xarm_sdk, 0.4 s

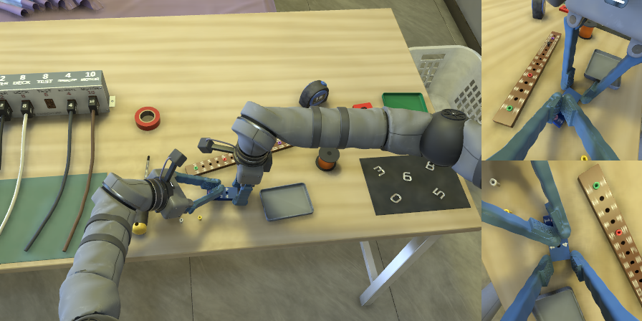R 588 37 16, 5 7 -100, 86 -50 0, 28. L 616 85 30, 0 -82 -57, -100 0 0, 0. Camera 175 340 942, 44 -31 -84, -52 -86 5
right.set_servo_cartesian([587.7, 37.4, 16.3, 179.8, -4.9, 59.7])
right.set_gripper_position(194)
left.set_servo_cartesian([616.3, 85.2, 30.2, 179.9, -55.1, -90.0])
left.set_gripper_position(0)

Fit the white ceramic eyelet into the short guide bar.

right.set_servo_cartesian([587.8, 37.5, 16.5, 179.9, -4.9, 59.8])
right.set_gripper_position(135)
left.set_servo_cartesian([609.4, 113.2, 48.7, 180.0, -55.0, -89.9])
left.set_gripper_position(165)
